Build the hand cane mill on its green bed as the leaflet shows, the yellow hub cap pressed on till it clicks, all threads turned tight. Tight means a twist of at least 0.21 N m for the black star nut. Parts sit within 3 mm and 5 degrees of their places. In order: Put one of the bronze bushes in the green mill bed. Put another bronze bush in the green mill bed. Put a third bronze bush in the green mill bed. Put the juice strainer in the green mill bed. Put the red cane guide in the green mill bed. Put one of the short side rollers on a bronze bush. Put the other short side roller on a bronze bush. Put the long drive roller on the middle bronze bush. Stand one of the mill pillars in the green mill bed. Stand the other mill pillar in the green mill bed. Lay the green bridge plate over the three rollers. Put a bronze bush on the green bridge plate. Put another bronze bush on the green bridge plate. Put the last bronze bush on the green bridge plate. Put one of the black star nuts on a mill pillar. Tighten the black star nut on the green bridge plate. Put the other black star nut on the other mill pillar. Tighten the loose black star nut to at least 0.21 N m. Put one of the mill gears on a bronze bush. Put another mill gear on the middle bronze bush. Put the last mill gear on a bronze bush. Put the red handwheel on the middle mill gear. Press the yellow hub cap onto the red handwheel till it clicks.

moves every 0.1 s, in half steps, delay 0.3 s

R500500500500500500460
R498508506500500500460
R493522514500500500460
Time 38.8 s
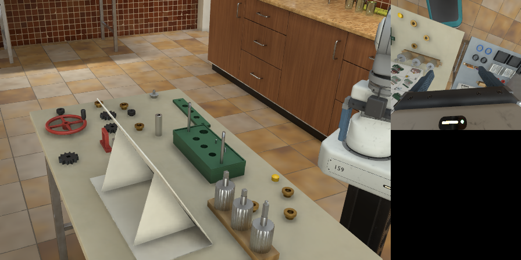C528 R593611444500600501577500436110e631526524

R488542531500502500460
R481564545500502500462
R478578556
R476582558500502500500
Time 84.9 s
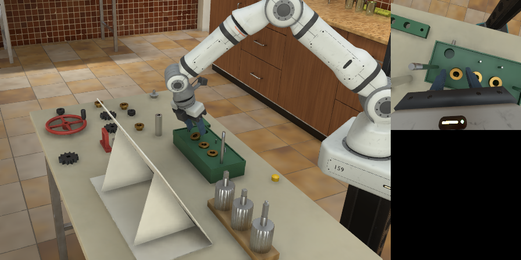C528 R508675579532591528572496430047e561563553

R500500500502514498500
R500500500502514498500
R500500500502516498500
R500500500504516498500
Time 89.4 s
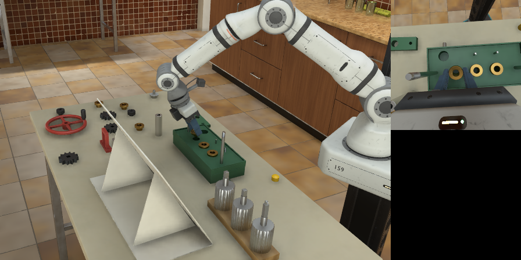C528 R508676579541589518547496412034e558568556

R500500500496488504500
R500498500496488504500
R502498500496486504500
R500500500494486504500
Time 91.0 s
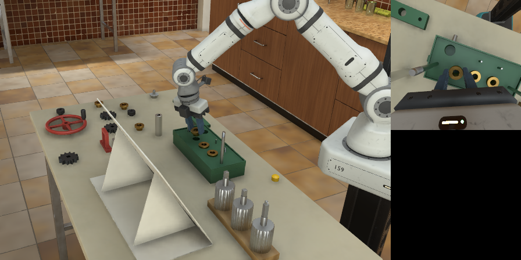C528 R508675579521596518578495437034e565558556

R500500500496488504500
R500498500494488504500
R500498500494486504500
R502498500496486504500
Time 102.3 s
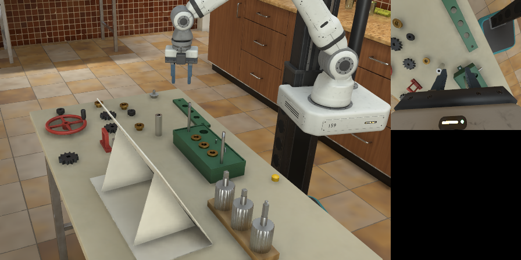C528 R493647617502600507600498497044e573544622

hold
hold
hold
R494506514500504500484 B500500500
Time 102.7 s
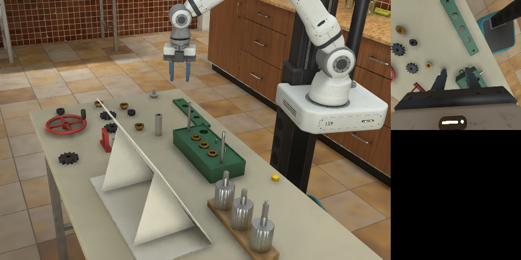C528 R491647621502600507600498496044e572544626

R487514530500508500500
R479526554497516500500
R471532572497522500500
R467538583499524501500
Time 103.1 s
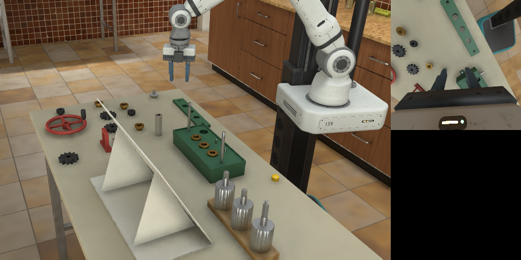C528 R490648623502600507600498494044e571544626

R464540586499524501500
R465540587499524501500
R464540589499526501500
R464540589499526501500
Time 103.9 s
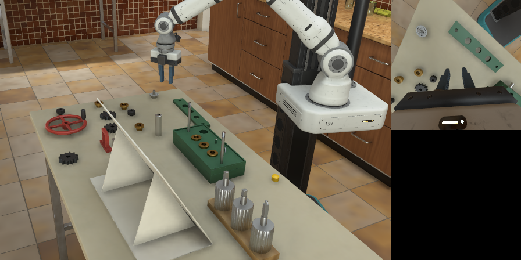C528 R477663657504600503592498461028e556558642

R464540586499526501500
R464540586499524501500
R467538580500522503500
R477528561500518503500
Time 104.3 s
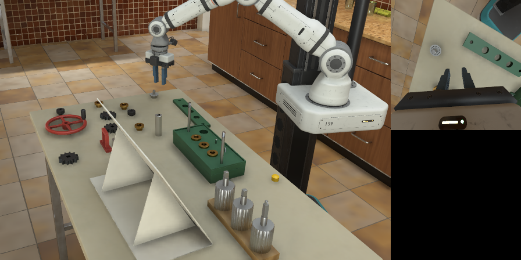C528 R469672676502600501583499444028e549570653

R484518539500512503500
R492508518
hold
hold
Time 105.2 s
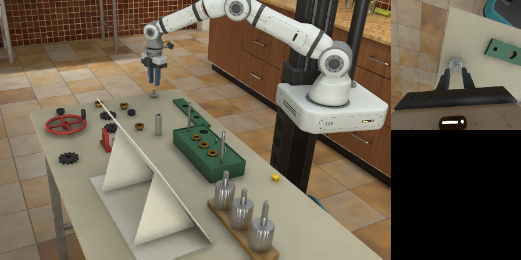C528 R462680692501600500573499432028e544587663

R499544499
R500538500
R500526500
hold
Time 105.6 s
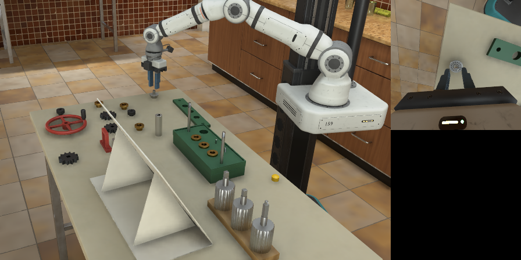C528 R462685692501600500573499432028e543589664

R500504500
hold
hold
R500498500500500500472
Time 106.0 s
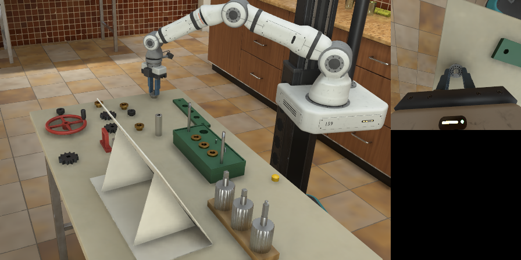C528 R462691692501600500573499432028e541593664

hold
hold
hold
hold
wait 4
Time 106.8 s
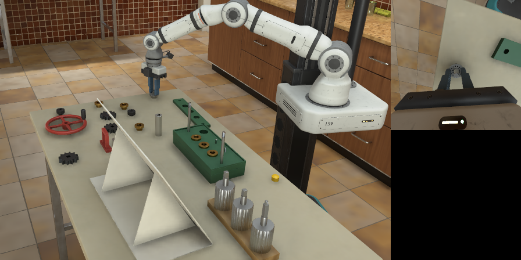C528 R462691692501600500573499432020e541593664

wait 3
R503484495
R506468486
R519456461
R535456434
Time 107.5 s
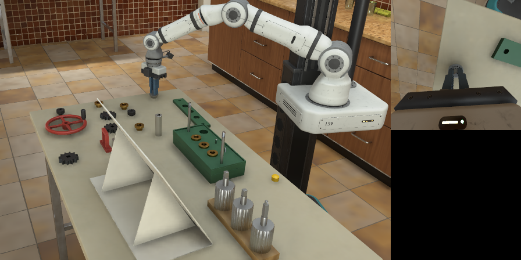C528 R462691692501600500573499432011e541593664

R544464415
R549476408
R549484405
R549484402
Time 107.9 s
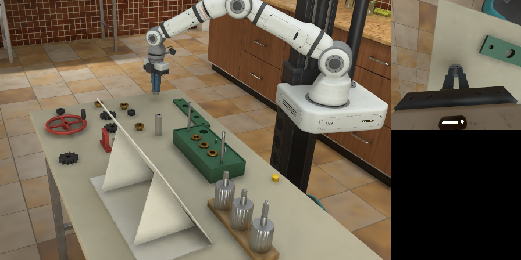C528 R466683684500600500573500432011e545581660

R551482404
R549482405
R549482405
R549484405
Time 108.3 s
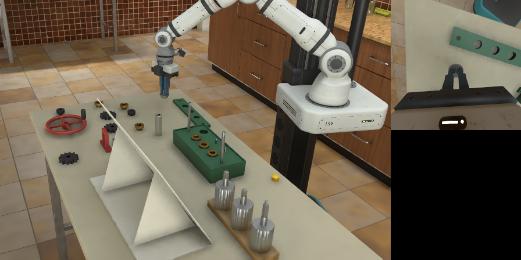C528 R476679664500600500573500432011e551566649

R549484405
R550484406
R550482406
R549482405
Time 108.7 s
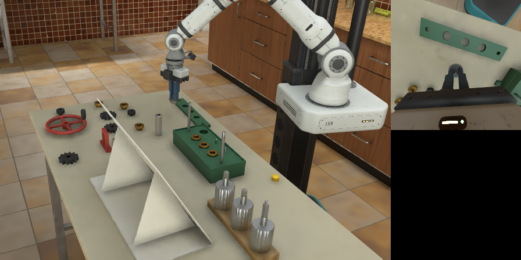C528 R487675644500600500573500432011e558556638

R549484405
R549486405
R549490405
R549496405
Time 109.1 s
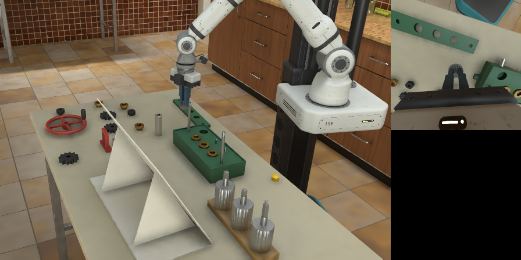C528 R498672624500600500573500432011e565549628

R546504410
R540508421
R528518448
R514524474
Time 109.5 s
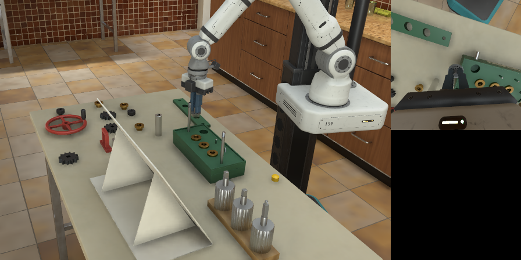C528 R508670604500600501573500432011e572545618

R503518492
R500504497
hold
hold
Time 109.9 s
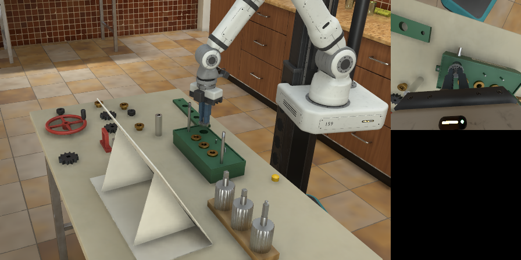C528 R514673592501600501573500432011e573545612

R500510500
R501518501
R503520500
R500514500
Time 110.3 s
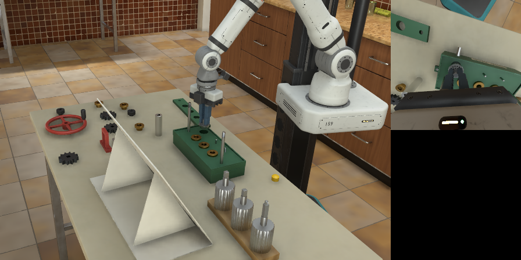C528 R514674592501600500573500432011e573545612

R500510500
R500508500
R500506500
hold
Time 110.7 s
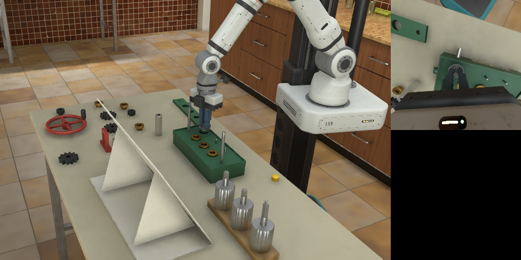C528 R515677592501600500573500432011e571547611

hold
hold
R500504500
R500508500
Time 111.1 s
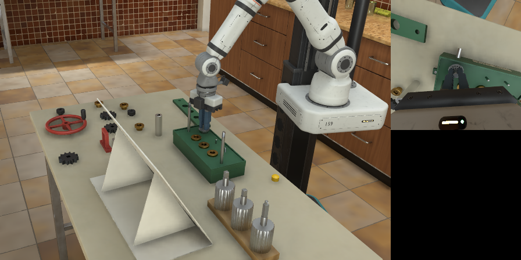C528 R515679592501600500573500432011e570548611

R500510500
R500510500
hold
R500502500
hold
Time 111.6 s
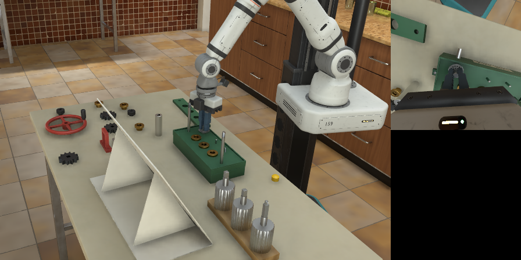C528 R515680592501600500573500432011e569548611

hold
R500502500500500500510
R500502500500500500509
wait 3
R500498500
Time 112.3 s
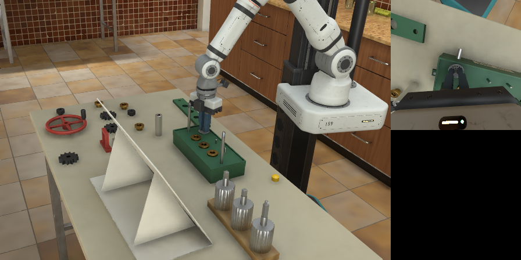C528 R515681592501600500573500432013e569549611

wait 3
R500480500500500500540
R500458500500500500540
R500428500500500500540
R500406500500500500538
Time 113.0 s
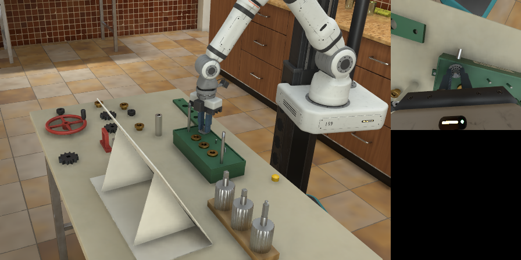C528 R515681592501600500573499432020e569549611

R497392497
R493394490500498500500
R476416468501494499500
R458446447501490499500
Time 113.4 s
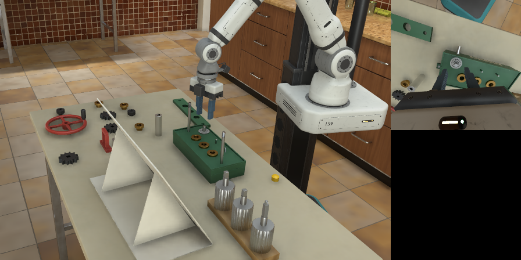C528 R514664592501600500573500432045e576542613

R448480439501488499500
R449506441500488500500
R456542445500490500500
R460574450500490500500
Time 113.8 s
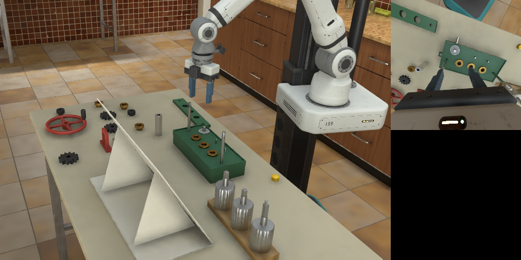C528 R508649584501600501576500435061e582539613

R463592455500492500500
R465588458499492501500
R473570467499494501500
R483548478499496501500
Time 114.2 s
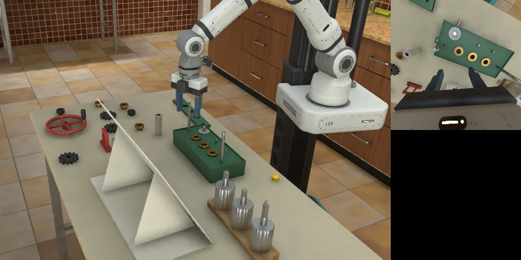C528 R499659573501600501581500442061e571548605

R491524490
hold
hold
hold
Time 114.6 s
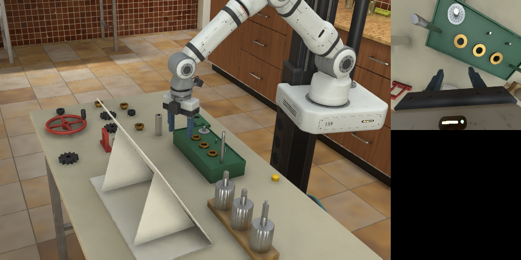C528 R494673567501600501583499445061e562559599

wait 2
B504500496
B510500489
B517500478
B524499465
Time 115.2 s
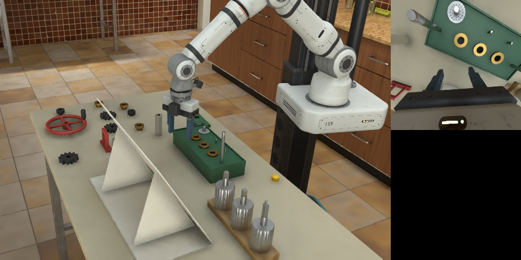C528 R494673566501600501583500445061e562560599

R499500501 B531499453
B537498444
R500500500 B543498435
B548497426
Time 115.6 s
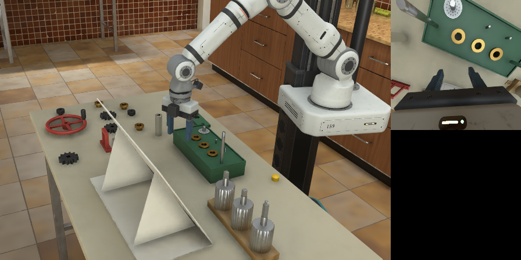C528 R493673564501600501582500442061e562560594

R500502500 B552496418
R500502500 B554495412
B555494407
B557492403
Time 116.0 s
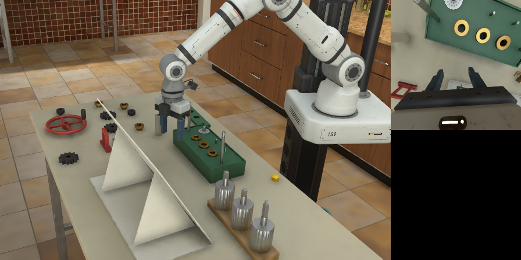C528 R486673564501600500574500433061e558560586

R499500502 B558490407
B555491414
B550491418
B550487431
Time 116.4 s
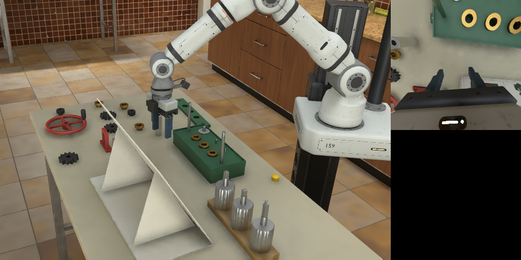C528 R477673569501600500561500420061e552560577

R491506495 B545488444
R499504496 B538492458
R507492504 B534489469
B527488480
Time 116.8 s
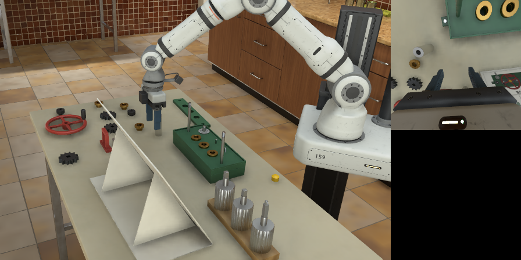C528 R469672582501600500541500409061e544560573

B521489485
R506494503 B515488493
R500498498 B507488502
hold
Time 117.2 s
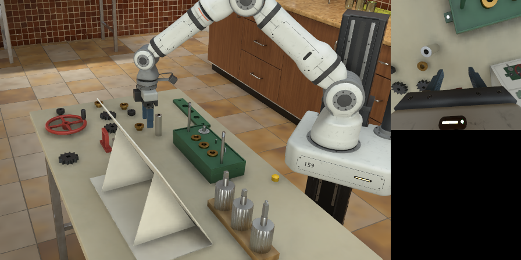C528 R465674587501600500529500404061e539560569

hold
hold
hold
hold
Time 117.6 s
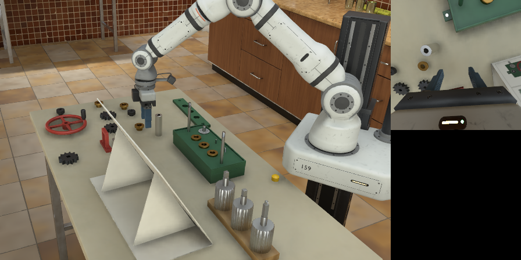C528 R464673587501600500527500404061e537560567

hold
hold
hold
R486500498500498500500 B500500500
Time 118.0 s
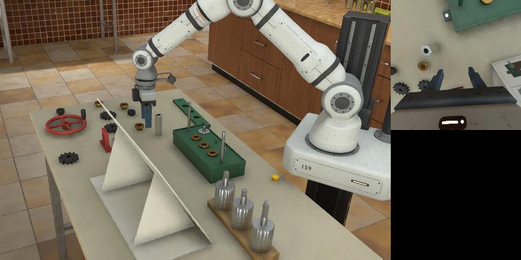C528 R464673587501600500527500404061e537560567

R469498494500496500500
R445498489500492500500
R427498486500488500500
R413498484500488500500
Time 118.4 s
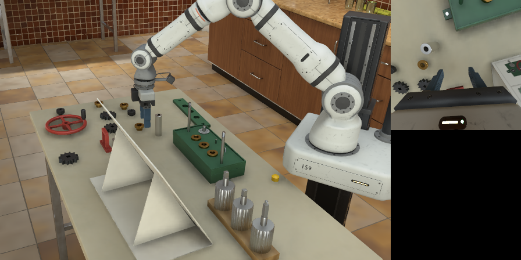C528 R462673586501600500528500404061e537561567

R407498484500486500500
R409498484500486500500
R417498487500488502500
R437498490500492502500
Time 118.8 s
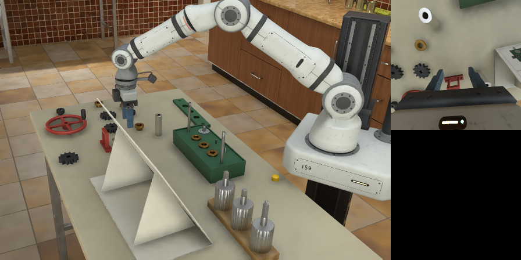C528 R446672583502600500536499407061e529571566

R459498492500494502500
R480498495
hold
R500500500500500500500
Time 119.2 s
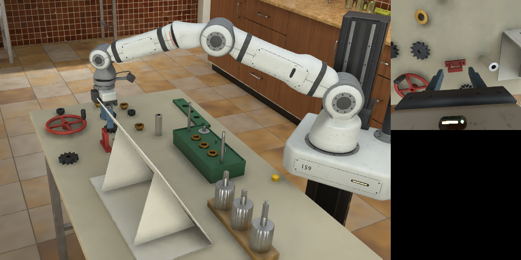C528 R431672581502600500543499410061e520589564

hold
hold
R500514500
R500528500
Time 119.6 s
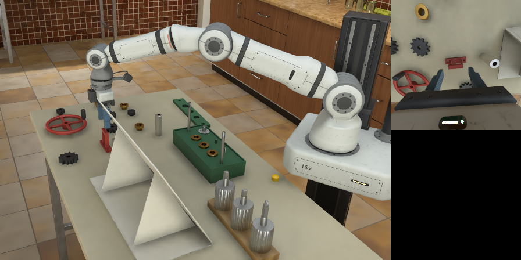C528 R429672580501600500544499410061e518592564

R500544500
R500548502
R500542502
R500528500
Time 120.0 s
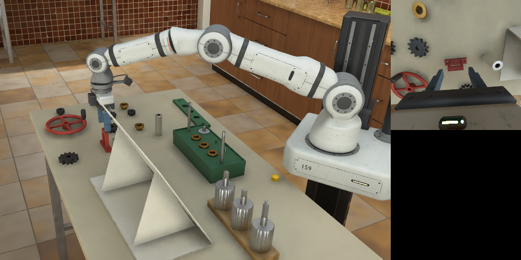C528 R429676580501600500544499410061e518594564

R500512500
hold
R500500500
hold
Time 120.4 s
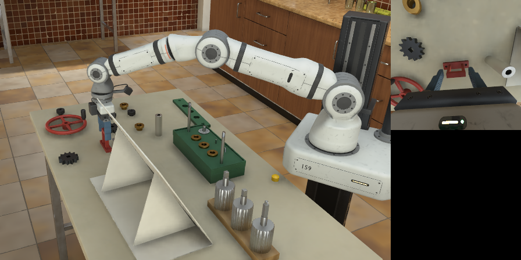C528 R429684581501600500544499410061e517598565

R500500500500500500460
R500498500500500500460
R500500500500500500460
R500500500500500500460
R500500500500500500460
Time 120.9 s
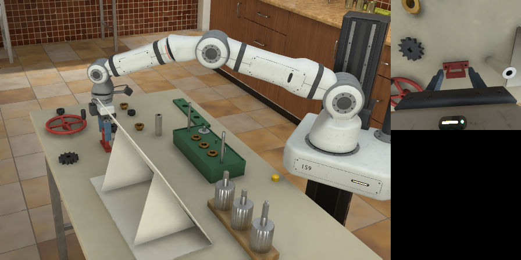C528 R429684581501600500544499410060e517598565

R500500500500500500490
R500500500500500500490
R500500500500500500490
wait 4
R506482499
R517464496
R545450492
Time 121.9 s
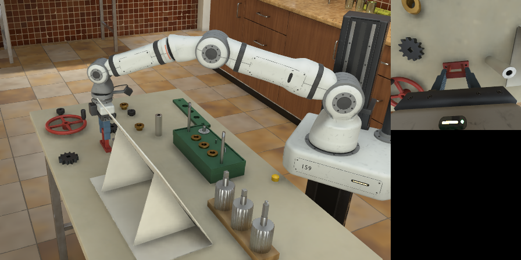C528 R429684581501600500544499410044e517598565

R578450488
R599456485
R609466482
R610474480
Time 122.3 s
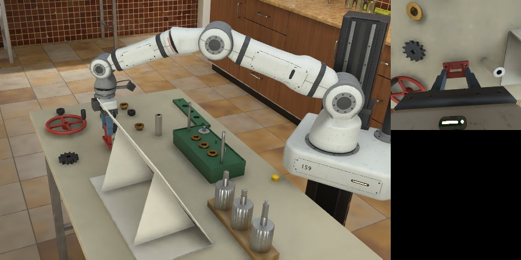C528 R434678580501600500544500410044e520588564

R610474480
R611474483
R611474483
R609474482
